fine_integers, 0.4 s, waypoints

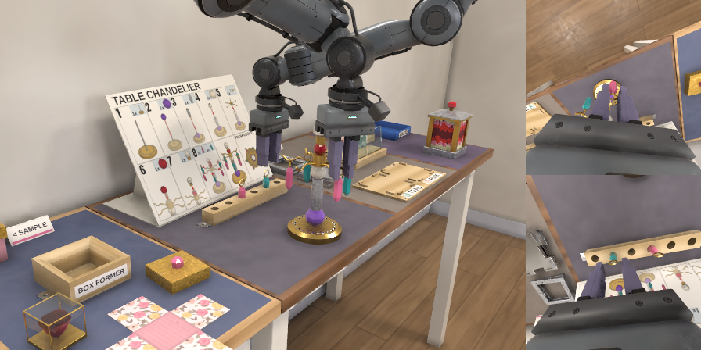R 486 -75 103, 0 1 -100, 3 100 1, 31. L 215 64 174, 0 0 -100, 57 82 0, 17. Base. Camera -203 854 483, 57 -75 -34, -79 -61 3
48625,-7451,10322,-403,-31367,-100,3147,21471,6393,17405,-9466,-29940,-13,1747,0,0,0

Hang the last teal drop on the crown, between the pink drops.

48631,-7499,7505,-401,-31383,-28,3147,23233,5077,16704,-9463,-29940,-16,969,1,-9,-1
